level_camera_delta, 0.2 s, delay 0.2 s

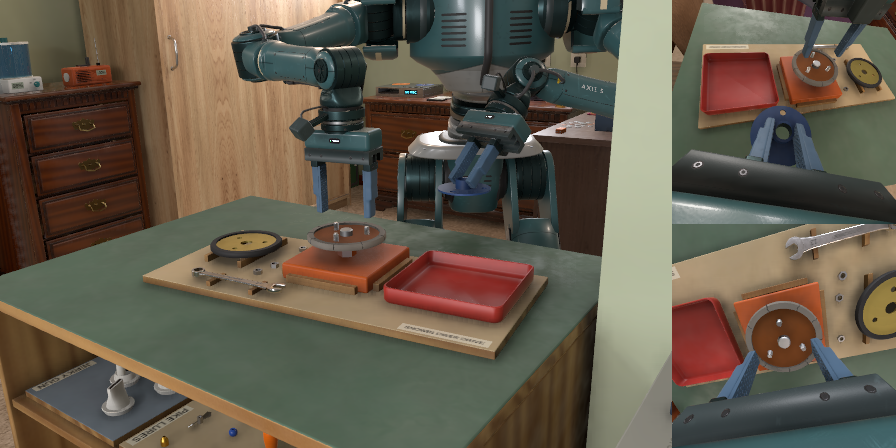R 4 280 993, 0 100 0, -86 0 50, 73. L 202 259 1069, -56 70 -44, -61 0 79, 27. Base. Camera 396, -1 30 96, 100 4 0

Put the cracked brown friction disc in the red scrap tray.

R500507500500500500500 L500500500500500500473 B500500500
